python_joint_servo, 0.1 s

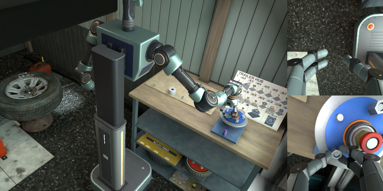R joints -1 56 84 52 -83 59, 417 -574 981, 4 -8 -100, 44 -89 9, 10, tips 0 -13 145, 12 15 147, -12 13 147. L joints -32 8 72 0 -41 89, 104 330 659, -2 12 -99, -8 -99 -12, 30, tips 0 24 145, 12 -23 147, -12 -23 147. Torso joints 886. Base. Camera -888 -794 2028, 64 45 -62, 61 -79 6
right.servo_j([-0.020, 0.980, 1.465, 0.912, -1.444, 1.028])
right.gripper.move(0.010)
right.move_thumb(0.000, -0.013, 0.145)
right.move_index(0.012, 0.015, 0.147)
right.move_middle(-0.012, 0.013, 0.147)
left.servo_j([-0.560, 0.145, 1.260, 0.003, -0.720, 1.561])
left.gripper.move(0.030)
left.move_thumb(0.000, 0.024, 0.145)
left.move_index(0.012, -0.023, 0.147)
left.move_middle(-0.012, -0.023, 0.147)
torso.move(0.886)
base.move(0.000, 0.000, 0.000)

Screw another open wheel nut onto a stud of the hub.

right.servo_j([0.044, 0.931, 1.432, 0.843, -1.527, 1.472])
right.gripper.move(0.000)
right.move_thumb(0.000, -0.006, 0.142)
right.move_index(0.012, 0.009, 0.144)
right.move_middle(-0.012, 0.007, 0.145)
left.move_thumb(0.000, 0.024, 0.146)
